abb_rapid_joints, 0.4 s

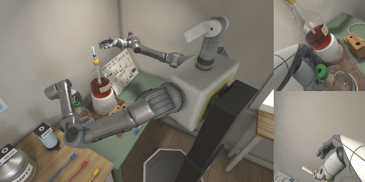R joints 50 25 -36 96 53 -26 91, 744 77 563, -5 100 0, 100 5 0, 40, tips 14 23 134, 25 78 136, 7 79 135, -11 79 131. L joints 33 55 -22 86 87 -73 -42, 659 399 269, -2 0 -100, -49 87 1, 50, tips 13 -17 134, 25 -84 136, 6 -83 135, -11 -82 131. Torso joints 831. Base. Camera -186 598 1107, 54 -49 -69, -67 -74 0
T_ROB_R: MoveAbsJ [50.0,25.1,-35.5,96.2,53.3,-25.6,90.9], vmax, fine, tool0;
T_ROB_R: g_MoveTo 39.8;
T_ROB_R: Set_thumb [14.0,22.5,134.1];
T_ROB_R: Set_index [24.8,78.4,135.6];
T_ROB_R: Set_middle [6.5,78.7,135.4];
T_ROB_R: Set_ring [-11.3,79.4,131.3];
T_ROB_L: MoveAbsJ [33.1,55.1,-21.9,86.3,86.6,-73.4,-42.4], vmax, fine, tool0;
T_ROB_L: g_MoveTo 50.2;
T_ROB_L: Set_thumb [13.1,-17.1,133.7];
T_ROB_L: Set_index [25.0,-84.3,135.7];
T_ROB_L: Set_middle [6.3,-82.7,135.1];
T_ROB_L: Set_ring [-11.2,-82.2,131.4];
Set_torso [831.4];
Set_base [0.0,0.0,0.0];

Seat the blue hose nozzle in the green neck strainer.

T_ROB_R: MoveAbsJ [50.0,26.0,-36.7,96.9,54.3,-25.0,89.4], vmax, fine, tool0;
T_ROB_R: g_MoveTo 42.3;
T_ROB_R: Set_thumb [14.0,20.5,134.1];
T_ROB_R: Set_index [24.8,80.3,135.6];
T_ROB_R: Set_middle [6.5,80.7,135.4];
T_ROB_R: Set_ring [-11.3,81.4,131.2];
T_ROB_L: MoveAbsJ [33.1,55.9,-21.5,87.8,86.9,-73.8,-41.2], vmax, fine, tool0;
T_ROB_L: g_MoveTo 45.3;
T_ROB_L: Set_thumb [13.3,-21.2,133.8];
T_ROB_L: Set_index [24.9,-80.5,134.7];
T_ROB_L: Set_middle [6.3,-80.9,135.1];
T_ROB_L: Set_ring [-11.2,-80.8,131.4];
